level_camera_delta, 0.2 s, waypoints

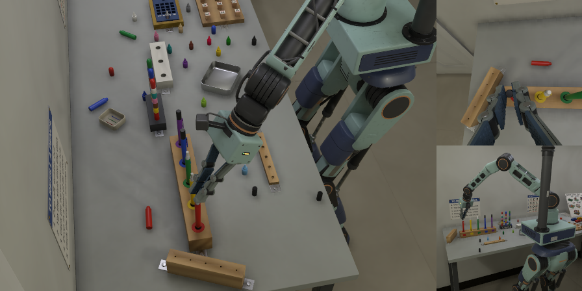R -37 952 696, -46 86 -23, -44 0 90, 13. Base. Camera 1921, 0 76 65, 100 0 0

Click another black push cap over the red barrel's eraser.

R499503499501500499487 B500500500
